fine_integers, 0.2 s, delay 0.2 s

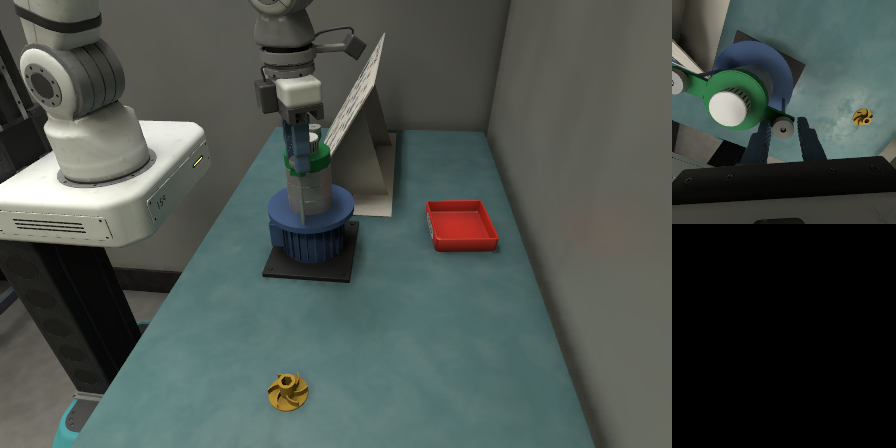R 435 -83 217, 0 0 -100, 51 -86 0, 31. Base. Camera 581 -628 491, -14 81 -57, 99 15 -3
43514,-8284,21657,-30275,-8360,-18,3131,0,0,0

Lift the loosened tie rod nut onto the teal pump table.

43506,-8281,21672,-31389,-255,-94,3131,11,0,0
